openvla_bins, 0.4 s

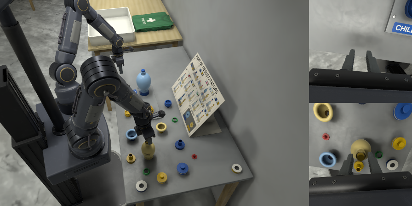R -31 170 1058, 12 65 75, 44 64 -63, 34. L -225 -218 1489, 1 70 72, 27 69 -67, 27. Base. Camera 1749, -1 -70 -72

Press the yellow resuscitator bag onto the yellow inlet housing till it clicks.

128 132 132 128 128 128 79 128 128 128 128 128 128 62 128 128 128
